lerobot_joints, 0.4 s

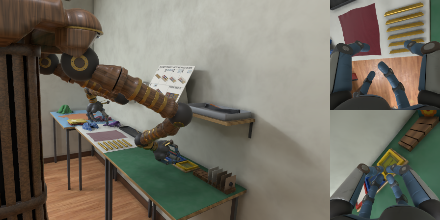R joints 23 67 -126 96 0 -85 -58, 753 -77 81, 85 -20 -49, -47 12 -87, 18, tips 0 -19 179, 18 0 179, 0 19 179, -19 0 179. L joints -16 67 98 115 -47 -86 19, 543 629 195, 30 17 -94, 49 -87 0, 123, tips 0 83 179, 70 0 179, 0 -60 179, 13 0 156. Torso joints 380. Base. Camera -210 -1042 627, 65 74 -17, 76 -65 5
{"right_j1.pos": 23.2, "right_j2.pos": 67.2, "right_j3.pos": -125.5, "right_j4.pos": 96.1, "right_j5.pos": 0.3, "right_j6.pos": -85.3, "right_j7.pos": -58.2, "right_grip.pos": 9, "right_thumb_x.pos": 0.0, "right_thumb_y.pos": -19.1, "right_thumb_z.pos": 178.7, "right_index_x.pos": 18.4, "right_index_y.pos": -0.1, "right_index_z.pos": 179.2, "right_middle_x.pos": 0.2, "right_middle_y.pos": 18.8, "right_middle_z.pos": 179.0, "right_ring_x.pos": -18.6, "right_ring_y.pos": 0.4, "right_ring_z.pos": 178.9, "left_j1.pos": -15.9, "left_j2.pos": 67.3, "left_j3.pos": 97.9, "left_j4.pos": 114.7, "left_j5.pos": -47.0, "left_j6.pos": -86.0, "left_j7.pos": 19.3, "left_grip.pos": 63, "left_thumb_x.pos": 0.0, "left_thumb_y.pos": 82.6, "left_thumb_z.pos": 179.1, "left_index_x.pos": 69.7, "left_index_y.pos": 0.2, "left_index_z.pos": 178.7, "left_middle_x.pos": -0.2, "left_middle_y.pos": -59.9, "left_middle_z.pos": 179.2, "left_ring_x.pos": 13.0, "left_ring_y.pos": 0.0, "left_ring_z.pos": 156.2, "t1.pos": 380.5, "forward.pos": 0.0, "left.pos": 0.0, "turn_left.pos": 0.0}

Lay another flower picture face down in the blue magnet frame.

{"right_j1.pos": 32.5, "right_j2.pos": 65.1, "right_j3.pos": -128.8, "right_j4.pos": 99.4, "right_j5.pos": -10.1, "right_j6.pos": -84.7, "right_j7.pos": -46.8, "right_grip.pos": 9, "right_thumb_x.pos": 0.0, "right_thumb_y.pos": -19.1, "right_thumb_z.pos": 178.6, "right_index_x.pos": 18.1, "right_index_y.pos": 0.0, "right_index_z.pos": 179.1, "right_middle_x.pos": 0.3, "right_middle_y.pos": 18.8, "right_middle_z.pos": 179.0, "right_ring_x.pos": -18.0, "right_ring_y.pos": 0.4, "right_ring_z.pos": 178.2, "left_j1.pos": -16.0, "left_j2.pos": 67.3, "left_j3.pos": 97.9, "left_j4.pos": 114.7, "left_j5.pos": -47.0, "left_j6.pos": -85.9, "left_j7.pos": 19.4, "left_grip.pos": 63, "left_thumb_x.pos": 0.0, "left_thumb_y.pos": 82.6, "left_thumb_z.pos": 179.2, "left_index_x.pos": 69.8, "left_index_y.pos": 0.2, "left_index_z.pos": 178.6, "left_middle_x.pos": -0.2, "left_middle_y.pos": -59.7, "left_middle_z.pos": 179.2, "left_ring_x.pos": 13.2, "left_ring_y.pos": 0.0, "left_ring_z.pos": 155.9, "t1.pos": 380.5, "forward.pos": 0.1, "left.pos": 0.1, "turn_left.pos": 0.0}
